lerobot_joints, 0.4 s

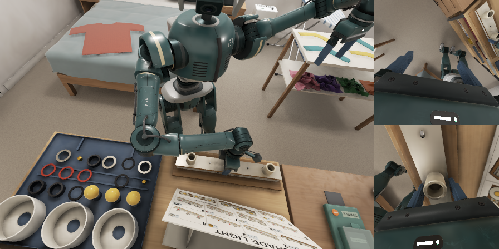R joints 73 27 -85 99 -105 91 15, 440 -79 47, 1 -1 -100, 83 -55 1, 58. L joints 149 63 -112 102 -57 115 -139, 351 332 401, 0 0 -100, 0 -100 0, 110. Torso joints 435. Base. Camera 609 -397 736, -50 31 -81, 45 89 7
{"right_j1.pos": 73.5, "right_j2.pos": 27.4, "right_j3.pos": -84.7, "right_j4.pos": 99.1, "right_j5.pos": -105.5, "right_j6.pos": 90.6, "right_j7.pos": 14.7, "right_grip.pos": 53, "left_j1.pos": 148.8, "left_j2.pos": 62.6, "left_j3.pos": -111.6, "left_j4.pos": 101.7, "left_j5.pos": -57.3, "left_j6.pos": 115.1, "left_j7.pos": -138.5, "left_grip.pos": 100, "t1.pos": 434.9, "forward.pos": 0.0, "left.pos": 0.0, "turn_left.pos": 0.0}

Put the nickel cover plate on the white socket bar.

{"right_j1.pos": 73.2, "right_j2.pos": 27.3, "right_j3.pos": -84.8, "right_j4.pos": 98.8, "right_j5.pos": -105.6, "right_j6.pos": 90.3, "right_j7.pos": 14.4, "right_grip.pos": 65, "left_j1.pos": 148.7, "left_j2.pos": 62.6, "left_j3.pos": -111.6, "left_j4.pos": 101.7, "left_j5.pos": -57.3, "left_j6.pos": 115.1, "left_j7.pos": -138.6, "left_grip.pos": 100, "t1.pos": 434.9, "forward.pos": 0.0, "left.pos": 0.0, "turn_left.pos": 0.0}
